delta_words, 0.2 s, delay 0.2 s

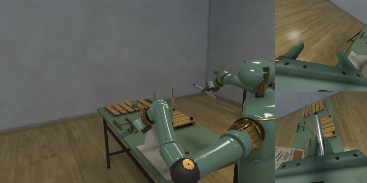R 465 476 1611, -48 59 65, 85 15 50, 21. L -64 468 972, -69 62 38, 49 1 87, 110. Base. Camera 828, -1 28 96, 100 4 0

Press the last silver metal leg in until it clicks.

R left 6 down 13 away 21 tipnear 8 cw 12 tipleft 13 close 10 L right 0
